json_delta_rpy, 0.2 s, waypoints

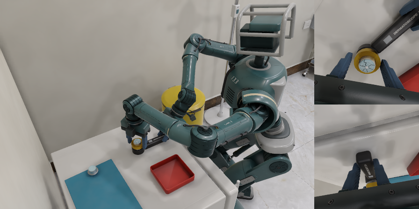R 409 248 24, 45 37 -82, -64 77 0, 30. L 504 326 48, 0 0 -100, -95 31 0, 63. Base. Camera 242 1095 892, 17 -76 -62, -98 -19 -3

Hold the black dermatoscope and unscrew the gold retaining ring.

{"right": {"position": {"x": -0.1, "y": -0.2, "z": 0.1}, "grip": 0.14}, "left": {"position": {"x": -0.3, "y": 0.1, "z": 0.0}, "rotation": {"roll": 0.0, "pitch": 0.0, "yaw": -26.0}, "grip": 0.38}, "base": {"forward": -0.2, "left": 0.0, "turn_left": 0.0}}
